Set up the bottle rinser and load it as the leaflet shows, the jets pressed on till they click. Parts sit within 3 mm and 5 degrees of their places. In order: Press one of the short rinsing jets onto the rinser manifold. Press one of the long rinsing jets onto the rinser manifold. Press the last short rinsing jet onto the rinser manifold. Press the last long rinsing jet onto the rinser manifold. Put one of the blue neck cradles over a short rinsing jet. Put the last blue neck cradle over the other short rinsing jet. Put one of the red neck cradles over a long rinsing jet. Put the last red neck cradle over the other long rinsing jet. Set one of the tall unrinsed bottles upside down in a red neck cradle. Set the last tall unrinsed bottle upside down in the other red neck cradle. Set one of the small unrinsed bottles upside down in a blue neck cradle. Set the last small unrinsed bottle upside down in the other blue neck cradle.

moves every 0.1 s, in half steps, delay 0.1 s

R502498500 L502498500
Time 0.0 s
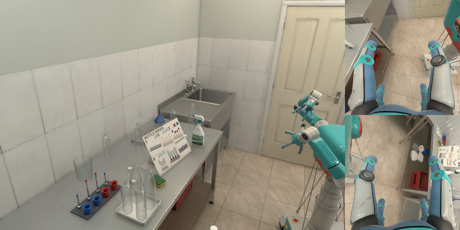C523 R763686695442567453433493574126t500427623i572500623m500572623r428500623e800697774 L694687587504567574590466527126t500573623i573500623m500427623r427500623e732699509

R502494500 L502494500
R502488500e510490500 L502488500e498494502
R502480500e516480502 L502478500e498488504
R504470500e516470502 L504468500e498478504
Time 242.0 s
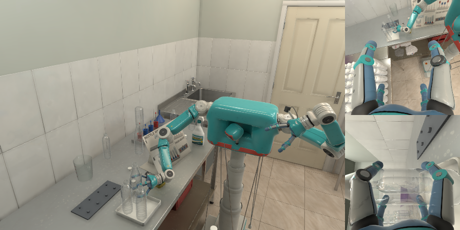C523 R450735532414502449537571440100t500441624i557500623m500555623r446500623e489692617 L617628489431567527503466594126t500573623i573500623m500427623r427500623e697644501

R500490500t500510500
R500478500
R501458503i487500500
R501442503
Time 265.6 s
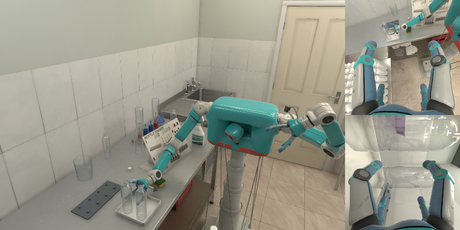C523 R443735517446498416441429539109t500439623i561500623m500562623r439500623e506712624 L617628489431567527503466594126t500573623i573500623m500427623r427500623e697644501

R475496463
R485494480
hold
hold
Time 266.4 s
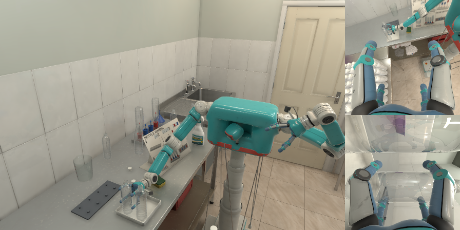C523 R439735510446499416441429539109t500439623i561500623m500562623r439500623e502704611 L617628489431567527503466594126t500573623i573500623m500427623r427500623e697644501

hold
Ri495500500m500494500r505500500
Rt500502500i495500500m500494500r505500500
Ri495500500m500494500r505500500
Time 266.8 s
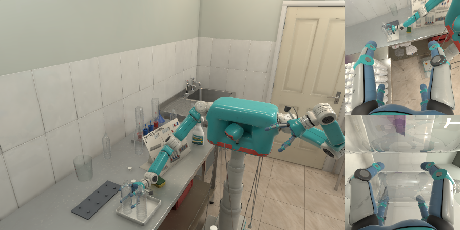C523 R439735511446499416441429539098t500444623i556500623m500555623r444500623e502704611 L617628489431567527503466594126t500573623i573500623m500427623r427500623e697644501

Rt500502500i495500500m500494500r505500500
Rt500503500i495500500m500494500r505500500
Rt500504500i495500500m500494500r505500500
Rt500504500i495500500m500494500r505500500
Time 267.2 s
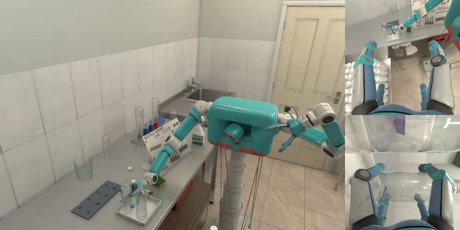C523 R439735511446499416441429539090t500446623i551500623m500549623r449500623e502704611 L617628489431567527503466594126t500573623i573500623m500427623r427500623e697644501

Rt500504500i500500501m500500501r505500500
Rt500504500r501500500
Rt500501500i497500500m500497500r502500500
Rt500504500i490500499m500490499r508500500
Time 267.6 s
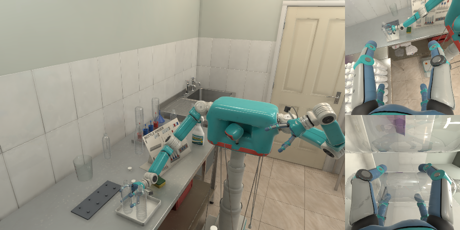C523 R439735510446499416441429539086t500450623i551500624m500549623r451500623e502704611 L617628489431567527503466594126t500573623i573500623m500427623r427500623e697644501

Rt500508500i485500499m500485498r514500499
R502490501t500510500i485500499m500485499r516500499
R502478501m500486499
R499464502
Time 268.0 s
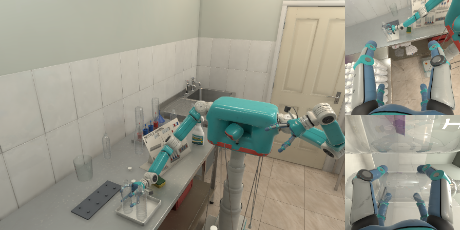C523 R439735510446499416441429539081t500451623i548500623m500546623r454500623e502704611 L617628489431567527503466594126t500573623i573500623m500427623r427500623e697644501

R499454502
R501456503
hold
hold
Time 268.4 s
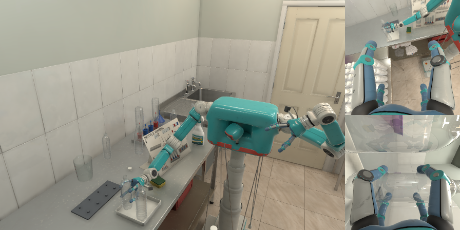C523 R439726511445499416441429539079t500452623i547500623m500545623r455500623e503707615 L617628489431567527503466594126t500573623i573500623m500427623r427500623e697644501

hold
hold
hold
R501494503
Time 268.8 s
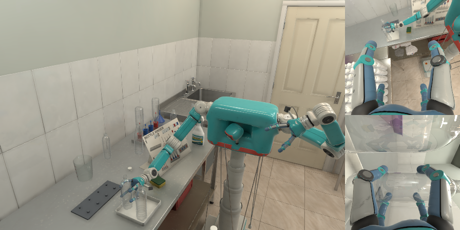C523 R439726511445499416441429539079t500452623i547500623m500545623r456500623e503707615 L617628489431567527503466594126t500573623i573500623m500427623r427500623e697644501

hold
Ri487499499r512499499
Ri487499499m499488499r512499499
Ri487499499m499488499r512499499
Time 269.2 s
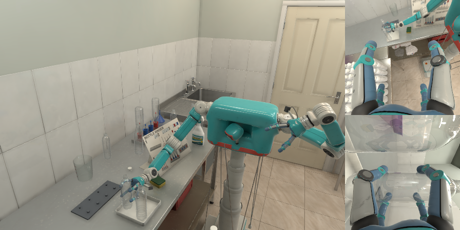C523 R439726511445499416441429539079t500452623i547500623m500545623r456500623e503707615 L617628489431567527503466594126t500573623i573500623m500427623r427500623e697644501

Ri487498499m499488499r512499498
R499494502i487498499m499488499r512498498
R497488503i487498499m499488499r512498498
R490478502498500499500i487498499m499488499r512498499
